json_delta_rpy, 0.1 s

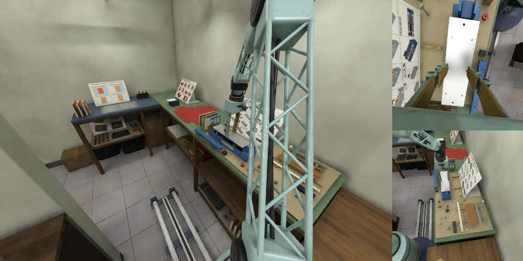R 608 -487 136, 0 0 -100, 0 100 0, 65. Base. Camera 56 162 648, 72 -45 -53, -53 -85 0

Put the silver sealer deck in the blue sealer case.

{"arm": {"position": {"x": 0.2, "y": 0.8, "z": -3.0}, "grip": 0.32}}
